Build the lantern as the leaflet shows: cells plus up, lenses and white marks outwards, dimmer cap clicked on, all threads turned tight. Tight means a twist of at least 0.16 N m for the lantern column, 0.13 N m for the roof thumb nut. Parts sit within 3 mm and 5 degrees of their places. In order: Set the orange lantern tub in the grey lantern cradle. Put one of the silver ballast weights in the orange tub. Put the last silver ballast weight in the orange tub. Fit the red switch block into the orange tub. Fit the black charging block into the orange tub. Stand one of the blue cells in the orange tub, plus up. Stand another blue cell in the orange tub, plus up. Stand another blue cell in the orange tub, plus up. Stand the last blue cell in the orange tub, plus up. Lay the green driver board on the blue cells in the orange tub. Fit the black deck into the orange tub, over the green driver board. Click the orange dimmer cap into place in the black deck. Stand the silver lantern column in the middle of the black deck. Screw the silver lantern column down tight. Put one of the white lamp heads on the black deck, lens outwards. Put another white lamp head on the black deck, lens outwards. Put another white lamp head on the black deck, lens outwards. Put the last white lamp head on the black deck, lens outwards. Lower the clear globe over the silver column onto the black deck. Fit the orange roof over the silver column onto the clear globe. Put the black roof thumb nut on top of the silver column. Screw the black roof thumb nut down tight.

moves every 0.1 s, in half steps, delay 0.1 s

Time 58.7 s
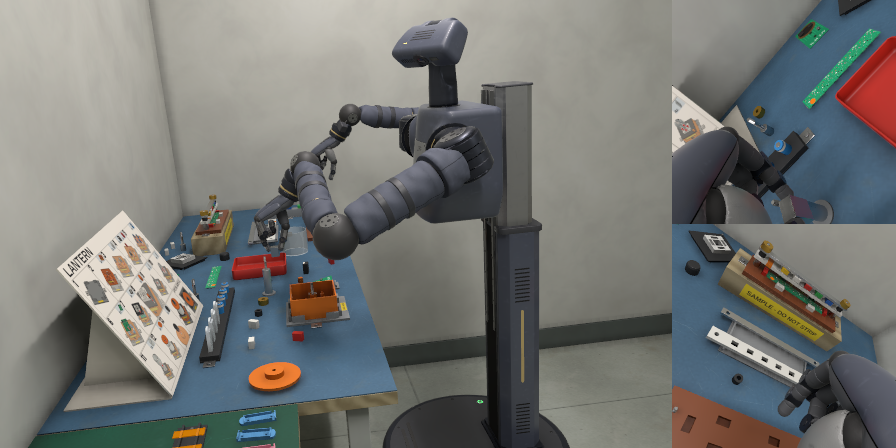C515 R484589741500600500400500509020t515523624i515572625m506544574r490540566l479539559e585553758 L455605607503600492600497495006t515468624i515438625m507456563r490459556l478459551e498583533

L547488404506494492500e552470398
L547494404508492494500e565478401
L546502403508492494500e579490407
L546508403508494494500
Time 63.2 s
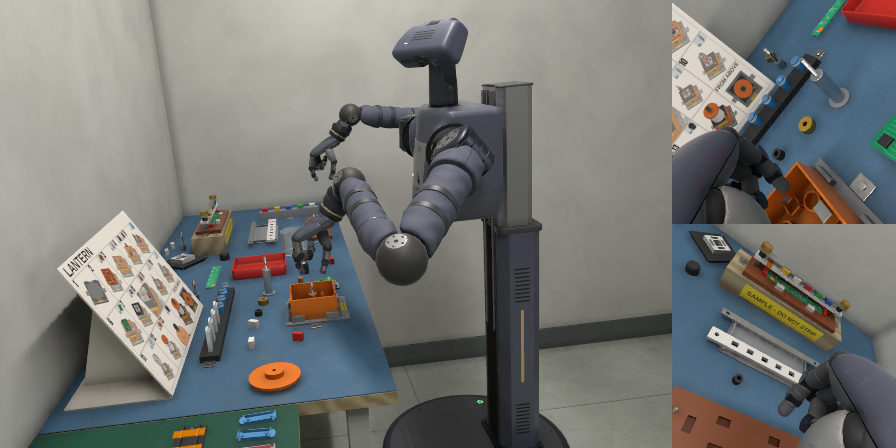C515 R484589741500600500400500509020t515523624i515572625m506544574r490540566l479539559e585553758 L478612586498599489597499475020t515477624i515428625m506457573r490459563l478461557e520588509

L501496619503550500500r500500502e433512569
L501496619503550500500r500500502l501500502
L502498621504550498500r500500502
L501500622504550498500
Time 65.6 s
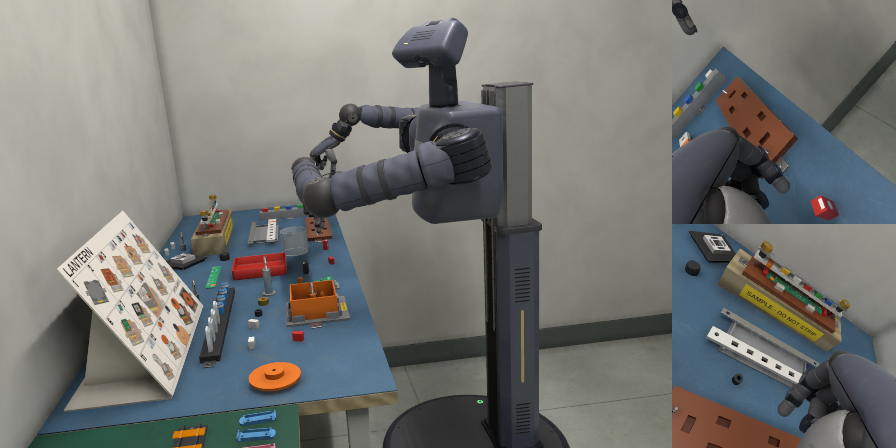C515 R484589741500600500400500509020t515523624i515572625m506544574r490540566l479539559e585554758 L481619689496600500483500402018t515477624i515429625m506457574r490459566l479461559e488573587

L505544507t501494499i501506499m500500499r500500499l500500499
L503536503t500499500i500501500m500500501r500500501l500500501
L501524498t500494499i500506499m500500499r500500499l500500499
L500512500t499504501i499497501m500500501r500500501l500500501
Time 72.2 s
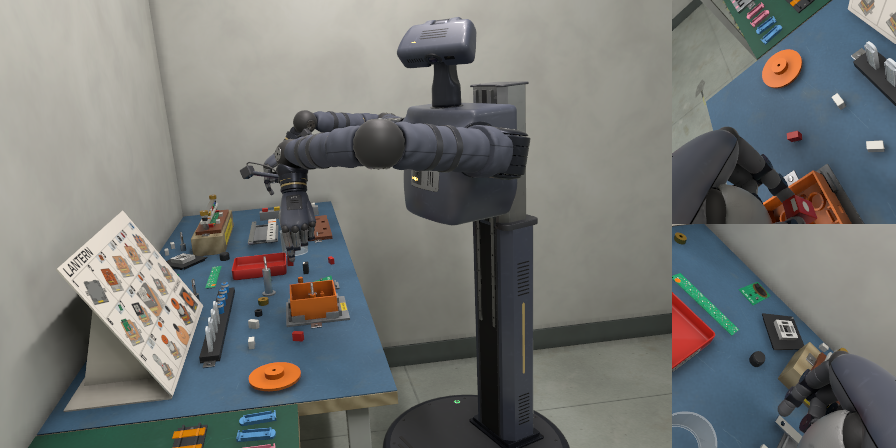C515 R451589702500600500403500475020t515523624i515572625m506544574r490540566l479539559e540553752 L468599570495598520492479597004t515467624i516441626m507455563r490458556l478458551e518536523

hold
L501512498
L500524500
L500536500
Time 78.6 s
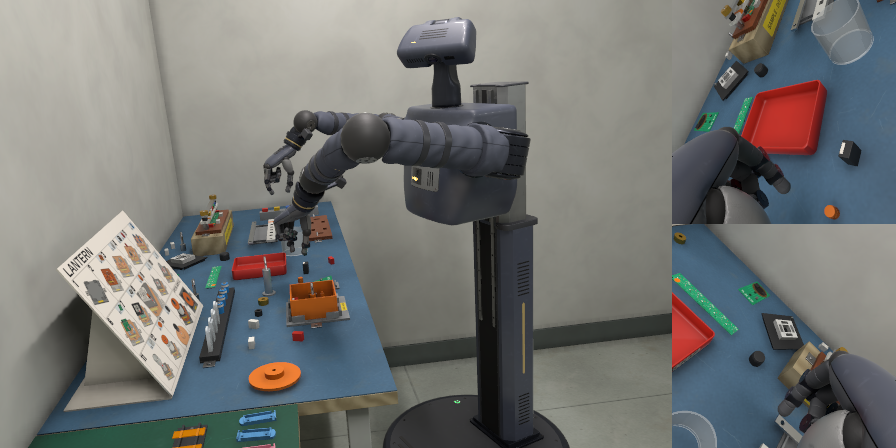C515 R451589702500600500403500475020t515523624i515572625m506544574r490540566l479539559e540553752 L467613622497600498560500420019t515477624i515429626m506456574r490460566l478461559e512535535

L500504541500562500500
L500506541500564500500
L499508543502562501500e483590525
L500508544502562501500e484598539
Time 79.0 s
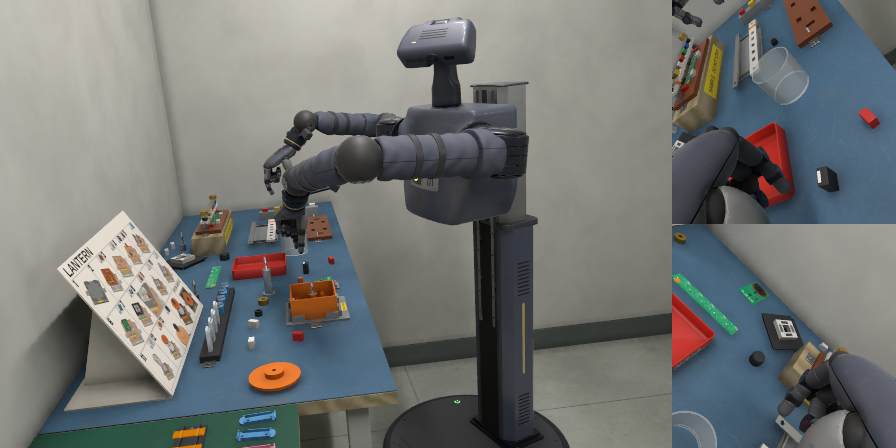C515 R451589702500600500403500475020t515523624i515572625m506544574r490540566l479539559e540553752 L467614632497600500519500402019t515477624i515429626m506456574r490460566l478461559e508550539

Re500502500 L501508537500556500500e487590551
L500506531500548500500e491554549
L499502517499528502500e495518532
L501502506
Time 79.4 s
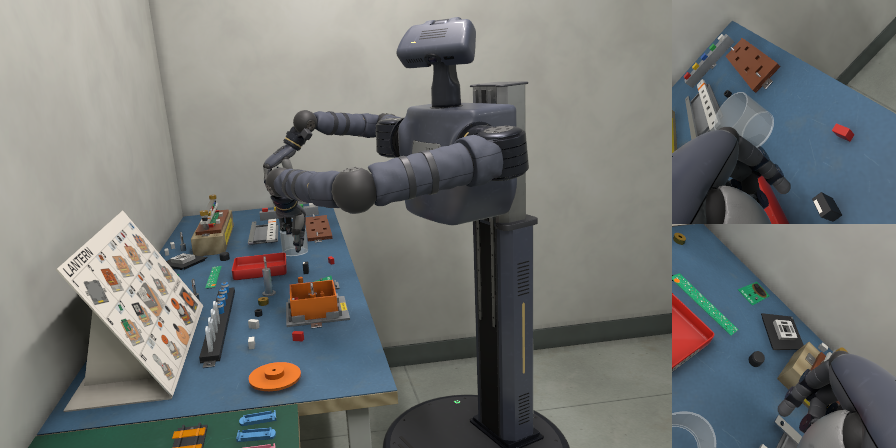C515 R451589702500600500403500475020t515523624i515572625m506544574r490540566l479539559e540554752 L467615638497600501486501401019t515477624i515429626m506456574r490460566l478461559e506562548

hold
hold
hold
hold
L508524506500490500500t500502500i500498499
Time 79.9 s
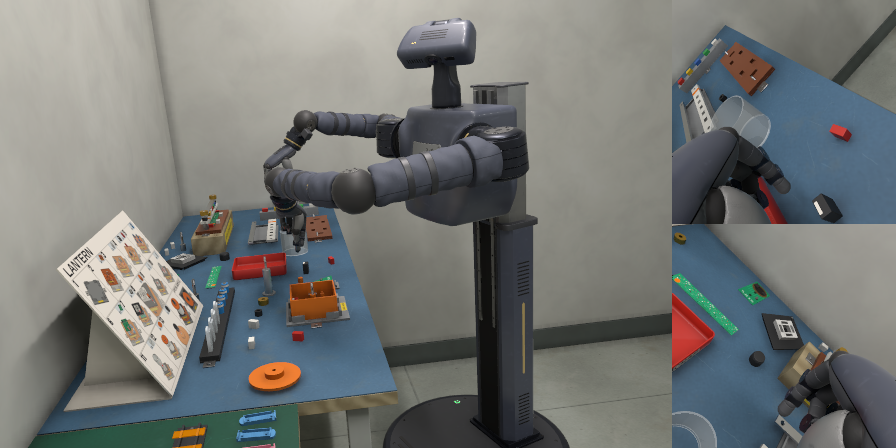C515 R451589702500600500403500475020t515523624i515572625m506544574r490540566l479539559e540554752 L467615638497600500485500401019t515477624i515429626m506456574r490460566l478461559e506562549

L514548511500482500500e508526491
L514552509500486500500i500499500e508542496
L506544505502494501500
L503536503
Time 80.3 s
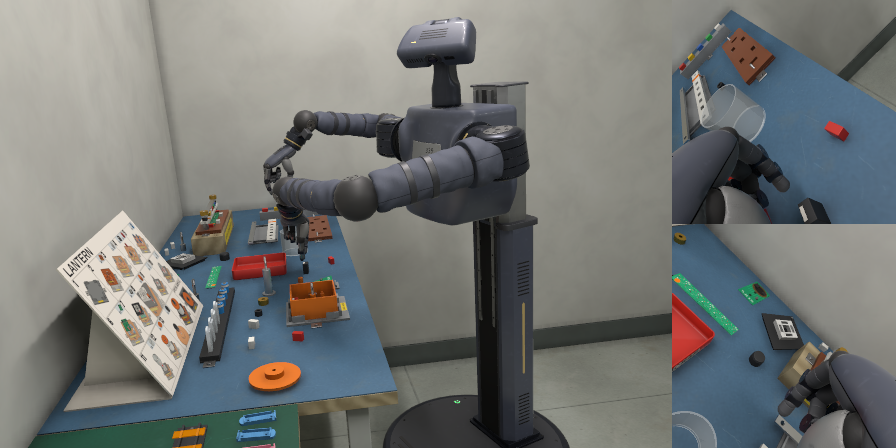C515 R451589702500600500403500475020t515523624i515572625m506544574r490540566l479539559e540554752 L469624640497600500494500400022t515478624i515427625m506456574r490460566l478461559e507569549

L502526501500500500500e506526502
L500514500
hold
hold
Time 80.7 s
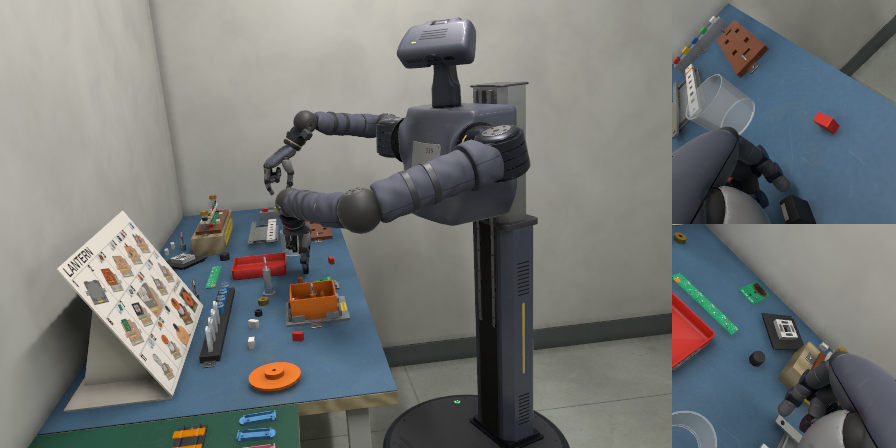C515 R451589702500600500403500475020t515523624i515572625m506544574r490540566l479539559e540554752 L469629640497600500494500400022t515479624i515428626m506456574r490460566l478461559e508573549

hold
L503500500t500492500i500509500
L502502501t500488500i500512500
L500502500t500488500i501512500
Lt500497500i500504499
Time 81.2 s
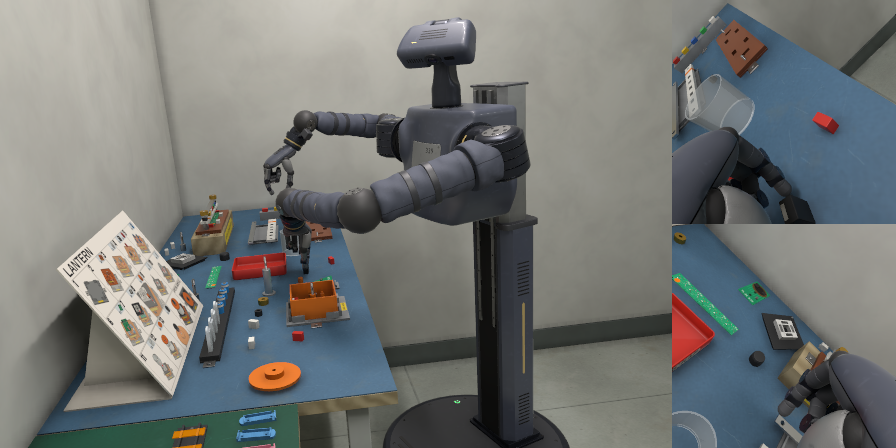C515 R451589702500600500403500475020t515523624i515572625m506544574r490540566l479539559e540554752 L470629641496600500494500400010t515471624i515436626m506456574r490460566l478461559e508573549

Lt501493498i501508497m500500498r500500498l501500498
Lt501488496i502513495m500500497r500500497
Lt501486495l501500497
L500498500t501485496i502514496m500500497r500500497
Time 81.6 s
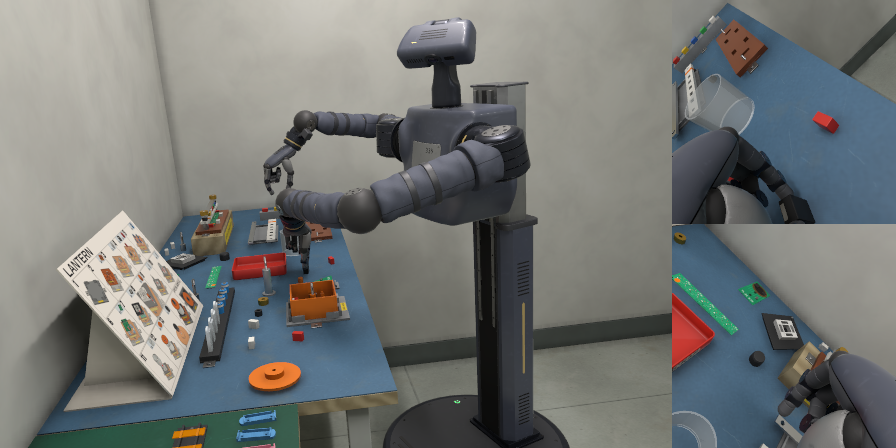C515 R451589702500600500403500475020t515523624i515572625m506544574r490540566l479539559e540554752 L470629641497600500494500400008t515470624i515438625m506456572r490460564l479461558e508573549

L500486500m500500497r500500497l501500498
L500470500m500500497r500500497l500500498
L501450498m500500497r500500497l500500498
L501440498500496500500
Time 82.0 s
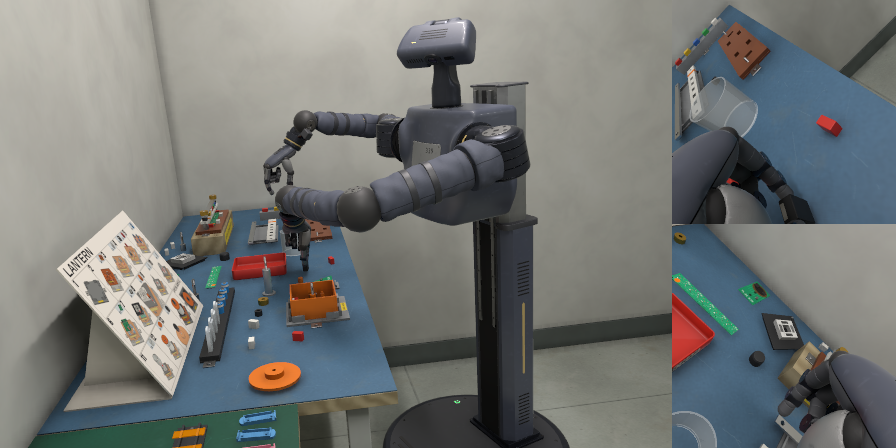C515 R451589702500600500403500475020t515523624i515572625m506544574r490540566l479539559e540554752 L470626641496600500494500400008t515470624i515438625m506456569r490460561l479461555e508572549

L504446493500484500500m500500497r500499497l500499498
L505460481497468500500
L507474469497452500500m500500497l500499498e508448452
L510482462497444500500e511448452
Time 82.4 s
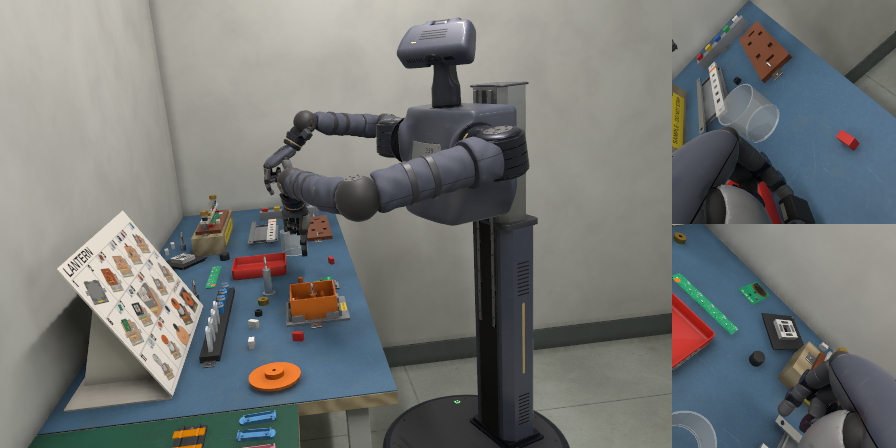C515 R451589702500600500403500475020t515523624i515572625m506544574r490540566l479539559e540554752 L470614638496600498511499401008t515470624i515438625m506456565r490460558l478460553e508561542

L511486458497440500500m500499498r500499499l500499499
L513488456497438500500
L511490455497438497500
L511492455497438497500r500498499
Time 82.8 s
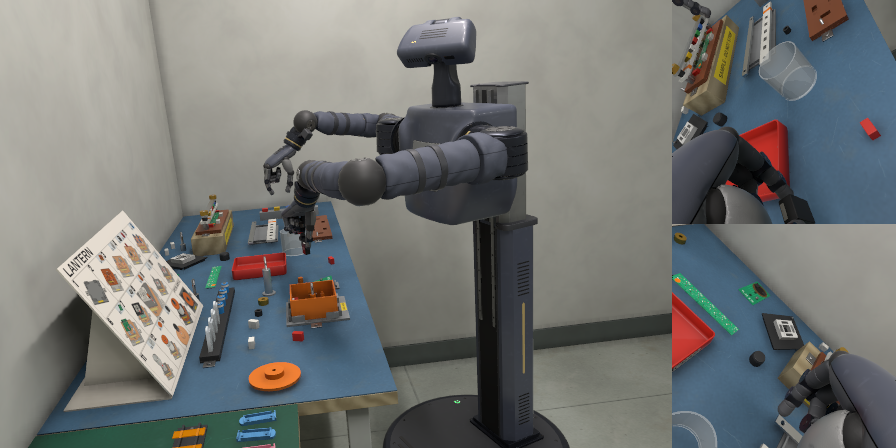C515 R451589702500600500403500475020t515523624i515572625m506544574r490540566l479539559e540554752 L473611628497600495553497415008t515469624i515438625m506455563r490459557l478459551e511553533

L511492455497438497500
L511492455497438497500
L510492454497438497500
L511494455497438497500e501486498
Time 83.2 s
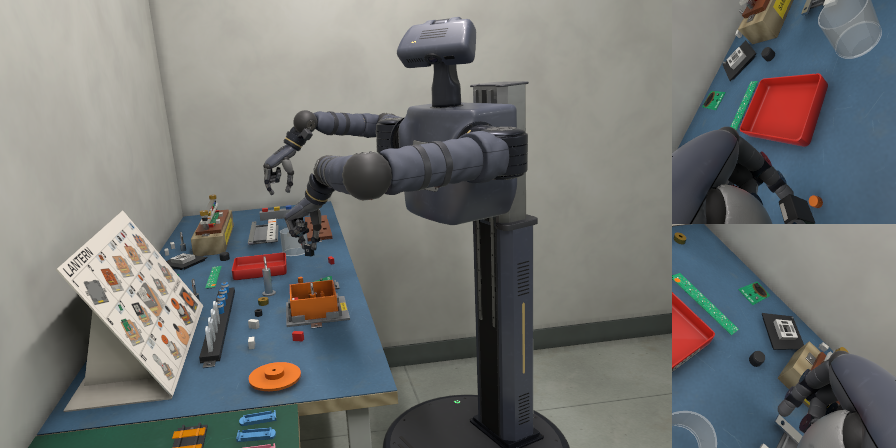C515 R451589702500600500403500475020t515523624i515572625m506544574r490540566l479539559e540554752 L475610619501600493582495443008t515469624i515438625m506455563r490457556l478458551e512551530

L511496455497438497500e499484504
L510496454495438496500
L511496452497438495500
L512496453498440496500
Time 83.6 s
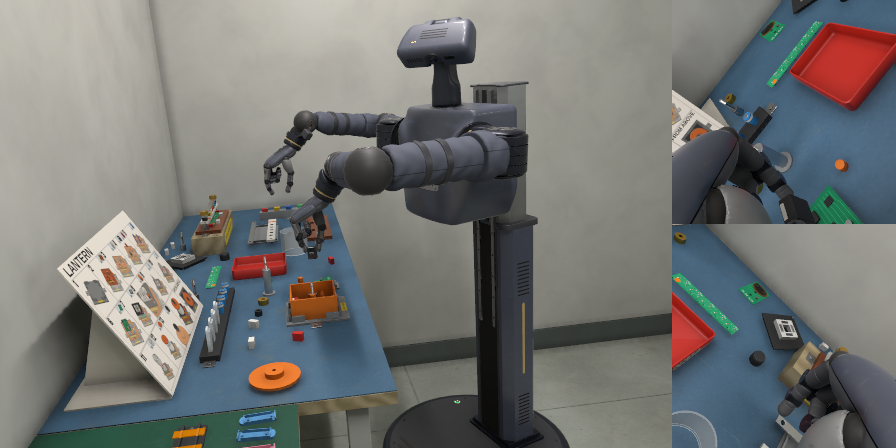C515 R451589702500600500403500475020t515523624i515572625m506544574r490540566l479539559e540554752 L477609608507600493599492492008t515469624i515438625m506455563r490457556l478458551e513549529

L512498453498440496500
L511498452499438494500e500496500
L511500452499438494500
L511500452499438494500
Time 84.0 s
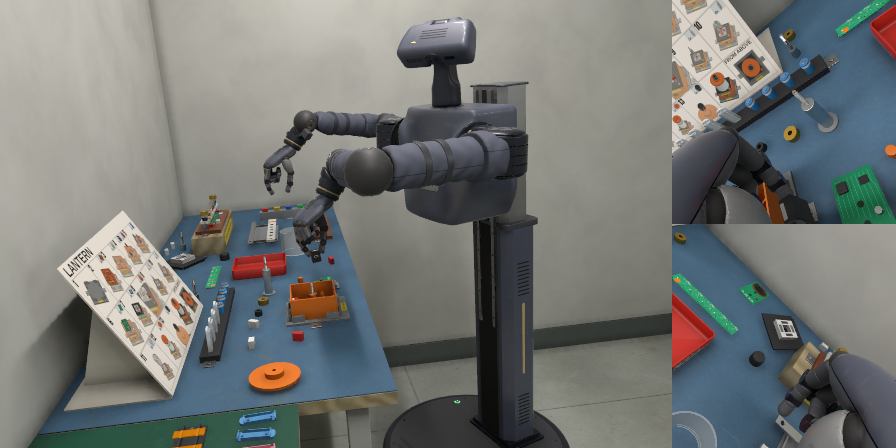C515 R451589702500600500403500475020t515523624i515572625m506544574r490540566l479539559e540554752 L480608598512599498592490537008t515469624i515438625m506455563r490457556l478458551e513549528

L512500453499438494500e503476497
L514500452499438494500e503450503
L512500450499438494500e507446498
L511502452501438496500e510462490
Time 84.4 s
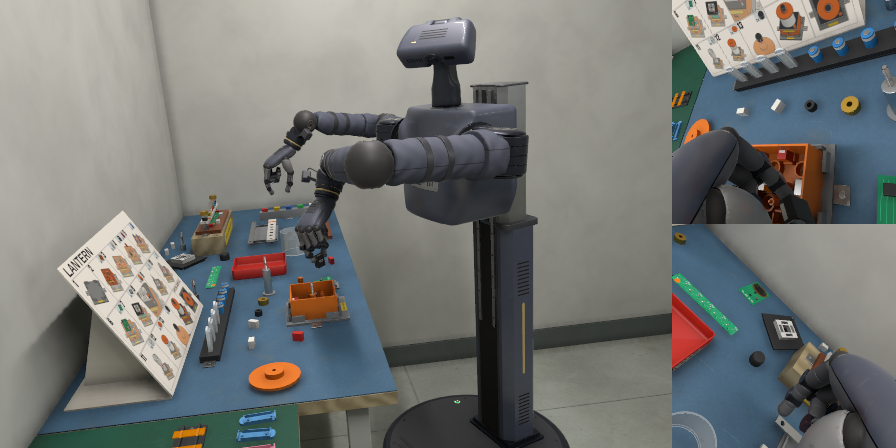C515 R451589702500600500403500475020t515523624i515572625m506544574r490540566l479539559e540553752 L482608587515599504566487574008t515469624i515438625m506455563r490457556l478458551e514542528

L511502452503440497500e510486488
L512504450503440497500e512492482
L514508452503440497500e514484483
L513510456503442497500e514496480
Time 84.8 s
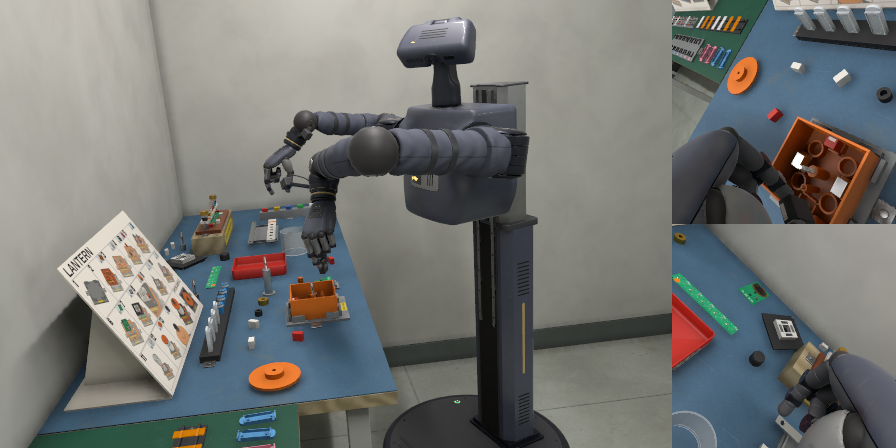C515 R451589702500600500403500475020t515523624i515572625m506544574r490540566l479539559e540554752 L485609577513598513526484595008t515469624i515438626m506455563r490457556l478458551e517538524

L509518466501450498500e510510482
L507530475501462498500e504506493
L503542487501480498500e499500502
L501548496e492510509
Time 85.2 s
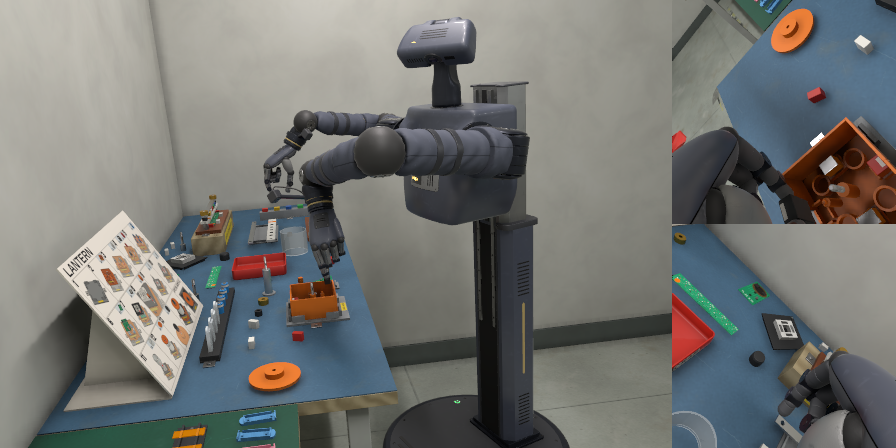C515 R451589702500600500403500475020t515523624i515572625m506544574r490540566l479539559e540554752 L486613571509598518494483598008t515469624i515438626m506455563r490457556l478458551e518539522

L502542501
L500530500500500500500
L500516500
hold
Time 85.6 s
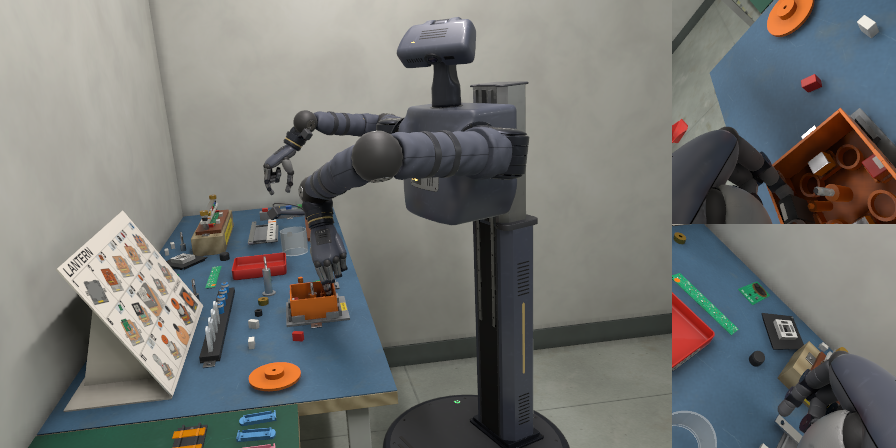C515 R451589702500600500403500475020t515523624i515572625m506544574r490540566l479539559e540554752 L486622570509598518491483598008t515469624i515438626m506455563r490457556l478458551e517542523

hold
hold
L504502501
L507504501499498502500
L509506502
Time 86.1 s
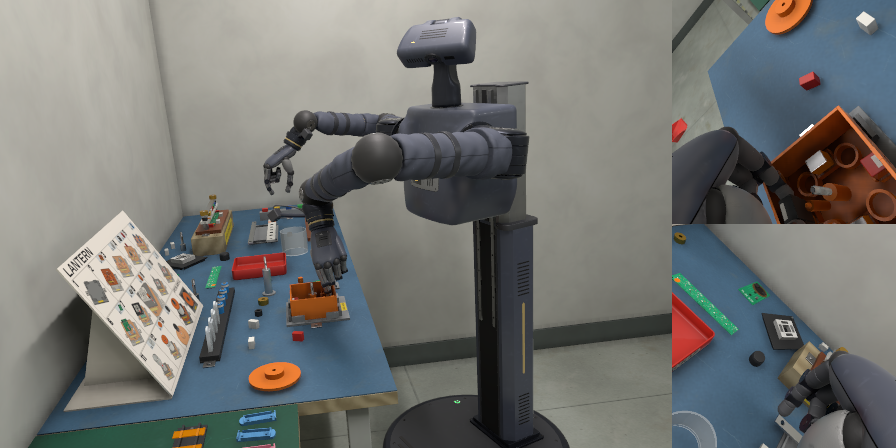C515 R451589702500600500403500475020t515523624i515572625m506544574r490540566l479539559e540554752 L487623571509598518491483598008t515469624i515438626m506455563r490457556l478458551e517543523

L506506502
L503506500
L501506496
L501504496
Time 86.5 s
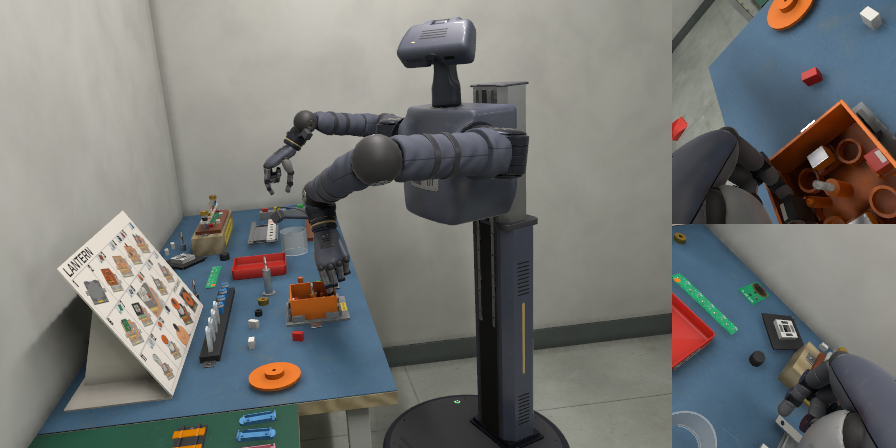C515 R451589702500600500403500475020t515523624i515572625m506544574r490540566l479539559e540554752 L488624571508598518491483598008t515469624i515438626m506455563r490457556l478458551e517543523

L502504501492500504500
L502506507482498506500
L501510508481498505500
L499512507483500505500
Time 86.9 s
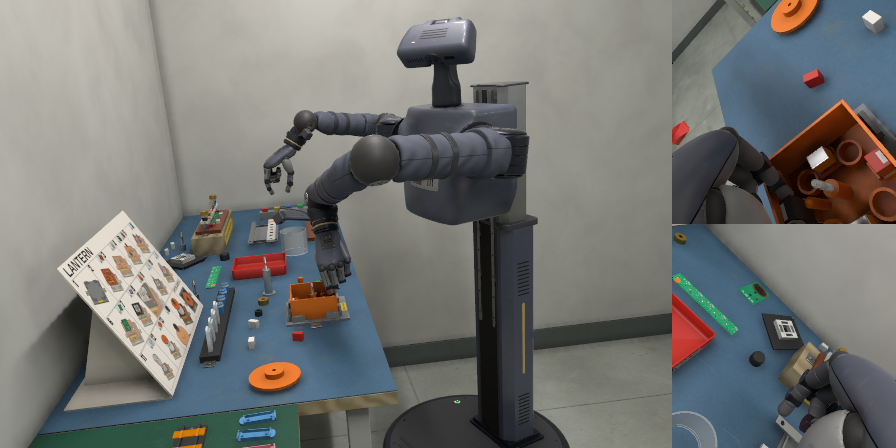C515 R451589702500600500403500475020t515523624i515572625m506544574r490540566l479539559e540554752 L488625571505599510490491599008t515470624i515438625m506455563r490457556l478458551e514544528

L501510506486500504500t502485495i502513496
L501506506489500504500
hold
hold
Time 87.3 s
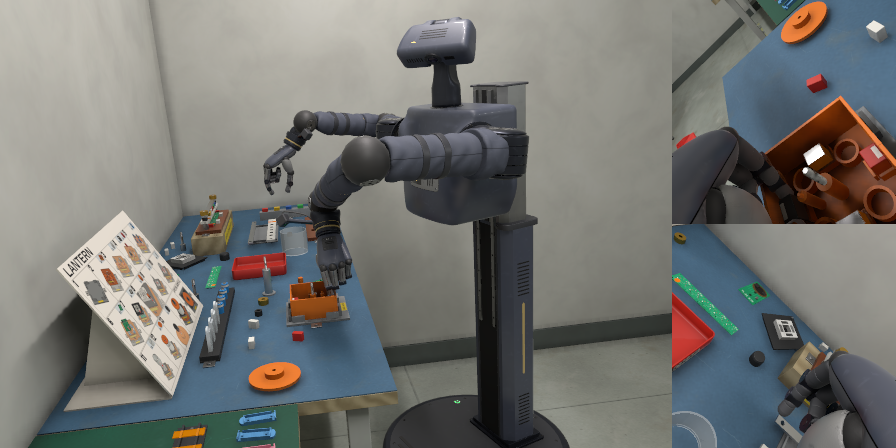C515 R451589702500600500403500475020t515523624i515572625m506544574r490540566l479539559e540554752 L488627572502600500490500600008t515469624i515438626m506455563r490457556l478458551e511544532

hold
R491506470504504501500t500499500 Lt501489497i501511497
R482514436506510502500t500504500i500495499r500500499 Lt500496499i500504499
R474518412509512502500t500501500i500498500 L498500499t500501500i500499500
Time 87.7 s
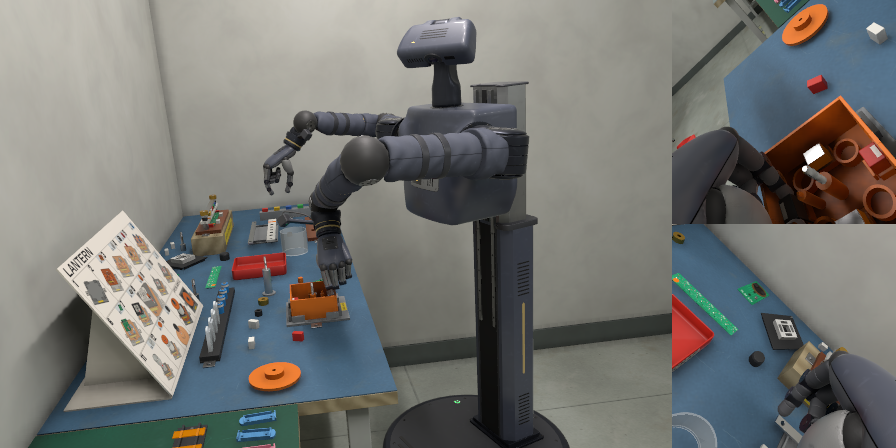C515 R450590698500600502403500477020t515523624i515572625m506544574r490540566l479539559e534552752 L488627572502600500490500600008t515469624i515437626m506455563r490457556l478458551e511544532

R472520405510514500500t500504499i500495499 L498498499t500502500i500498500
R470520401509514502500t500499500i500501500 L500486500t500503500i500497500
R470518401509514502500i500501500 L501472498t500504500i500496500
R473518400512516502500t500498501r500500501 L501454498t500508500i500492500m500502504r500502504l500501501
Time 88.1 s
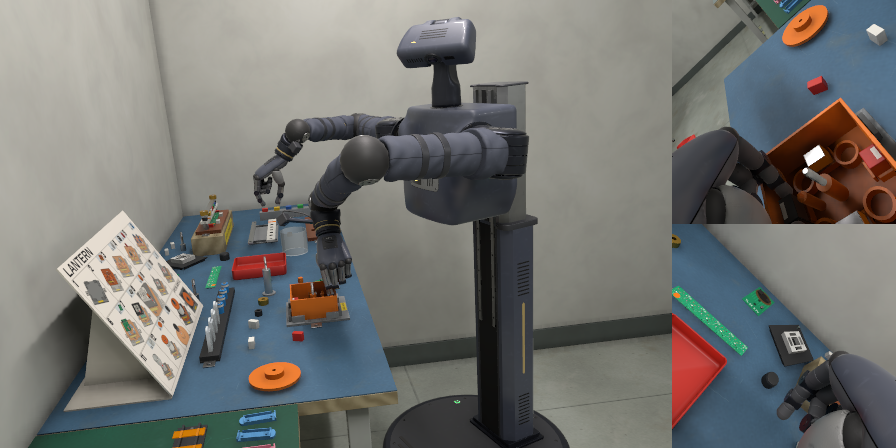C515 R443594678499600508401500487016t515525624i516569625m506544574r490540566l479539559e506552745 L487625572502600500490500600013t515472624i515434626m506455563r490457556l478458551e512543532

R473518400512516502500 L500440497500506500500t500506500m500501504r500501504l501502505e511458493
R470518401509514502500 L501438486500522500500m500502508r500502507l500501504e520450482
R470518401509514502500e390506397 L506444471500538500500m500500506l500501503e533450463
R473518400510514500500 L511450452500548500500m500500506r499500503l500500502e550452442
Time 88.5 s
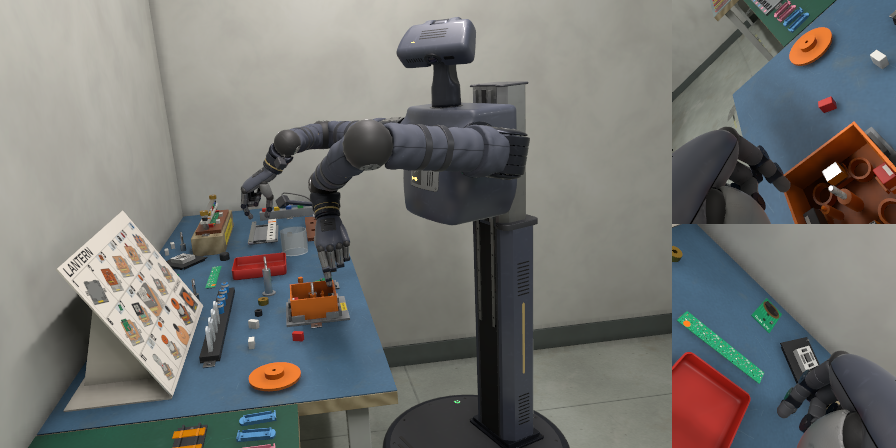C515 R436598657500599515400500499018t515524624i516570625m506544574r490540566l479539559e479554725 L488613570502600500502500600022t515479624i515427626m506457570r490459562l478460555e516533527

R471516399510514500500 L515454437500554500500m500500502r500500502e567452428
R471520399511514499500 L518458427500558500500m500500502r500500502l501500502
R472522402510514500500 L521464424500560500500
R473526403510514500500 L524468424500560500500r500500502l500500502
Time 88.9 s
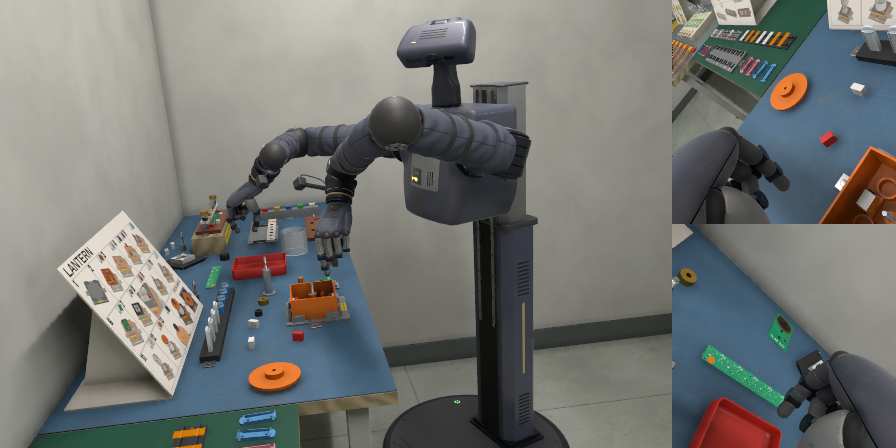C515 R431602638502597522400501508018t515524624i516570625m506544574r490540566l479539559e465555706 L490604558502600499537500593022t515479624i515427626m506457573r490459565l478460557e528526514

R473528403510514500500 L526470423502560501500r500500501
R472528405510514500500 L526472423502558501500e651508419
R472530408508514499500 L526474421499558502500e661522433
R476532421508512499500 L528476422499560502500e667540448
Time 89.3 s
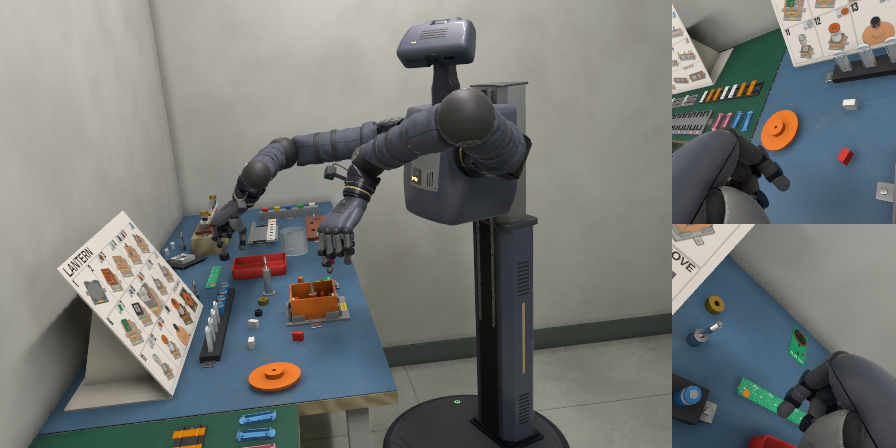C515 R424608615507595530402500521018t515524624i516570625m506544574r490540566l479539559e457559672 L496597539501600500577500564022t515479624i515426626m506457574r490459566l478460559e566526491

R481530438506510499500 L529478423500560500500l501501500e664554464
R489516466 L529478423501558498500
L531478424501556498500
R497500503 L529480436502552501500
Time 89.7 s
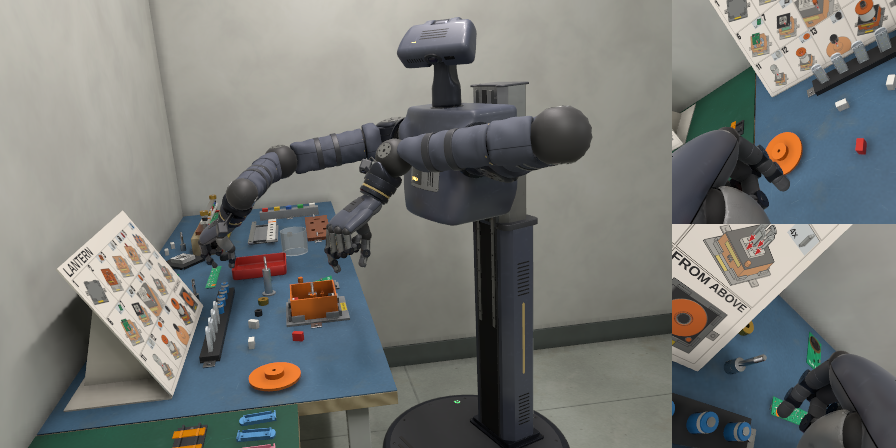C515 R420613604509594533404500527018t515524624i516570625m506544574r490540566l479539559e458561660 L502592522501600500597499525022t515479624i515426626m506457574r490459566l479461559e597539486

L526482449500544503500
L515490469499528502500
hold
hold
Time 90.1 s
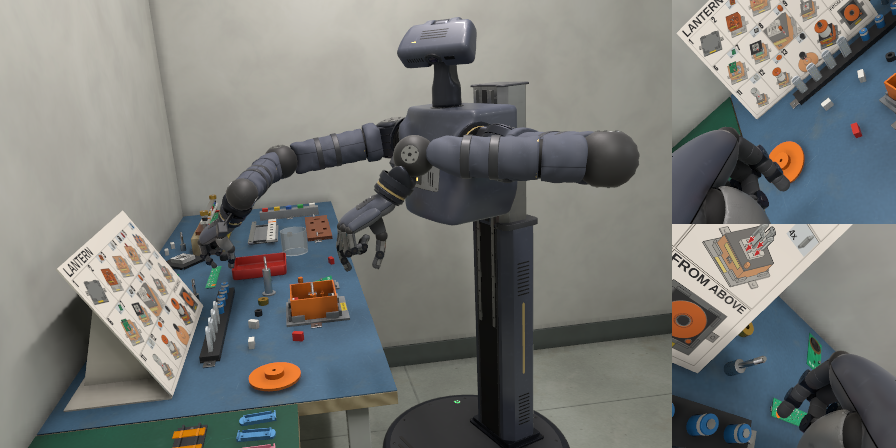C515 R420613604509594533404500527018t515524624i516570625m506544574r490540566l479539559e458561660 L506589513499600500600501499022t515479624i515426626m506457574r490460566l479461559e607545487

hold
R496524507
R496548512 L501500498
R496554512
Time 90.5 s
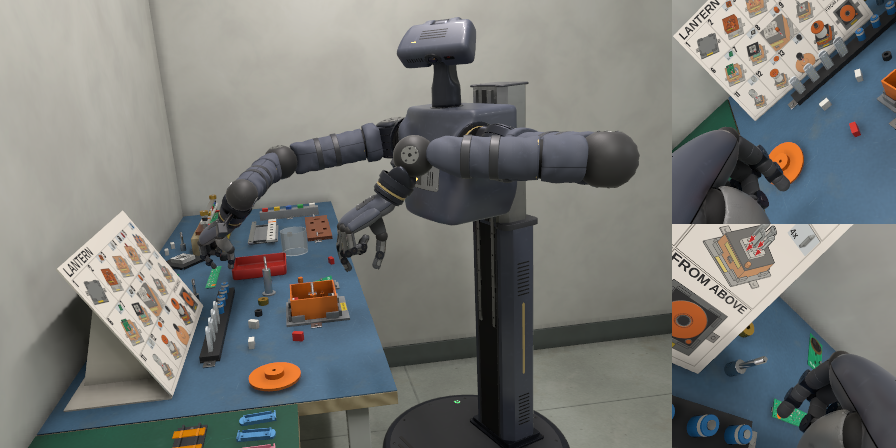C515 R420617605509594533404500527018t515524624i516570625m506544574r490540566l479539559e458564661 L506589513500600500600500499022t515479624i515426626m506457574r490460566l479461559e607545487

R496546507e502514501
R500536503
R500522500
R500512500
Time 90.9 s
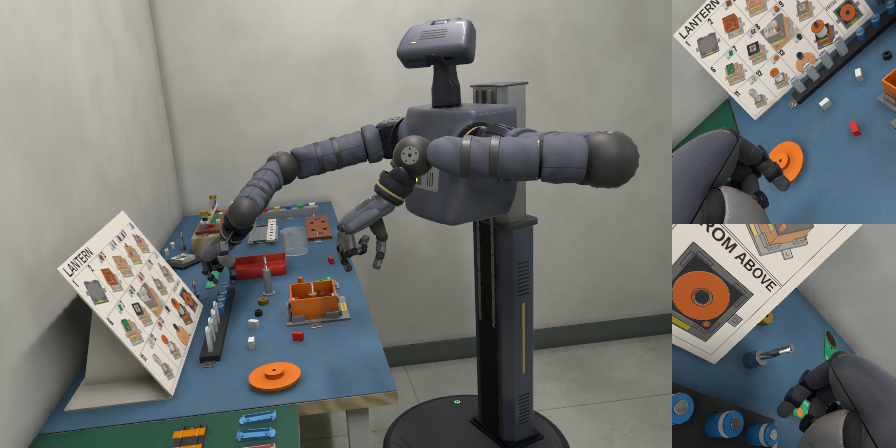C515 R419626606509594533404500527018t515524624i516570625m506544574r490540566l479539559e459567661 L506589513500600500600500499022t515479624i515426626m506457574r490460566l479461559e607545487

R500504500
hold
hold
R502502501t500509500i500493500
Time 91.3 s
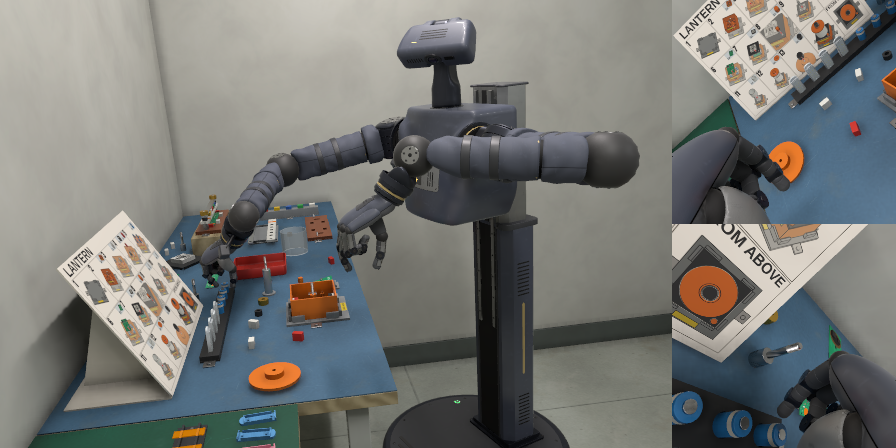C515 R419627606509594533404500527018t515524624i516570625m506544574r490540566l479539559e459567661 L506589513500600500600500499022t515479624i515426626m506457574r490460566l479461559e607545487

Rt500512500i500490500
Rt500511500i500489500
Rt500505500i500496500
Rt500502499i500498499r500500499
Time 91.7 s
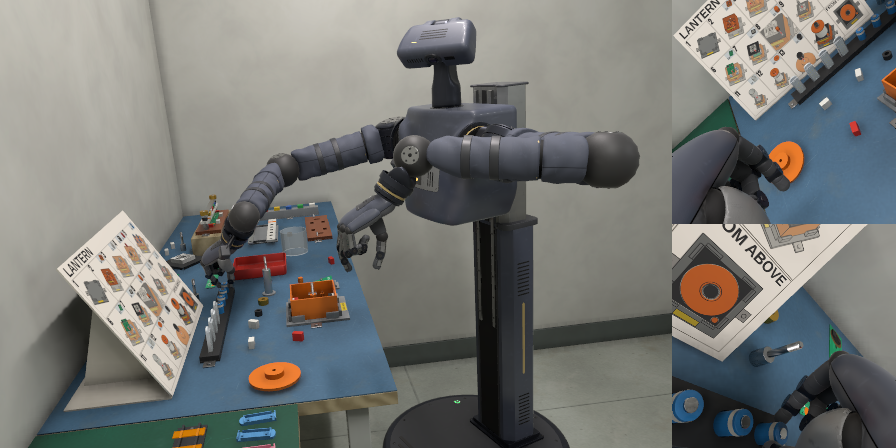C515 R419627606509594533404500526005t515533625i515562626m506544574r490540566l479539559e459567661 L506589513500600500600500499022t515479624i515426626m506457574r490460566l479461559e607545487

Rt501507497i501494497m500500498r500500498l500500499
Rt501511496i501490496m500500497r500500497l501500497
Rr500500497
R500492500m500500497r500500497l501501497
